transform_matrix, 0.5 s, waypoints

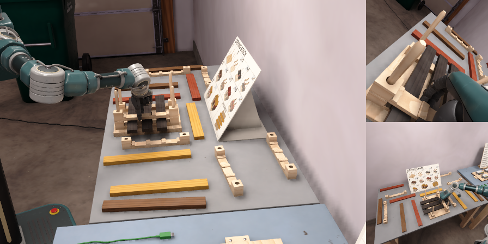R 467 -327 70, 2 1 -100, 39 92 2, 22, tips 15 28 124, 24 65 125, 7 65 125, -10 43 56, -22 42 51. Base. Camera -36 -1748 796, 39 80 -46, 89 -45 -5
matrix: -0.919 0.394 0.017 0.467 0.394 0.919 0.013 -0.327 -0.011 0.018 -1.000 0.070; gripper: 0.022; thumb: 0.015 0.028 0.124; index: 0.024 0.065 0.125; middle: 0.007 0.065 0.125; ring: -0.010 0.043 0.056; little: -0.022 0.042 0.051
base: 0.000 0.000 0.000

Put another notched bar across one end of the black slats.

matrix: -0.919 0.394 0.018 0.467 0.394 0.919 0.013 -0.325 -0.011 0.019 -1.000 0.071; gripper: 0.026; thumb: 0.015 0.026 0.124; index: 0.024 0.067 0.125; middle: 0.006 0.067 0.126; ring: -0.010 0.042 0.056; little: -0.021 0.041 0.051
